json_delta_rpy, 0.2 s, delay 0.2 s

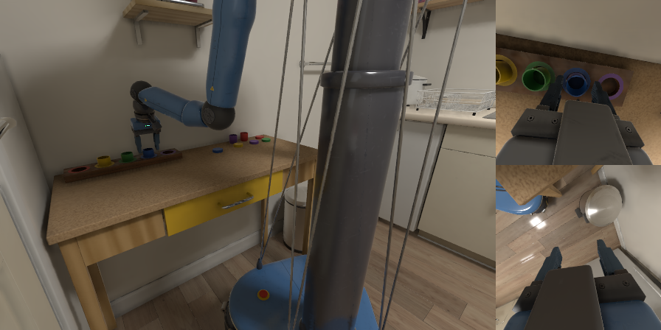R 382 -329 820, 10 0 -99, 99 -1 10, 70. L 430 505 822, 28 9 -96, 30 -95 0, 56. Base. Camera -542 400 1078, 89 -29 -36, -31 -95 -2

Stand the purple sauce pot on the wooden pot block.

{"left": {"position": {"x": 11.4, "y": -35.0, "z": 8.6}}}
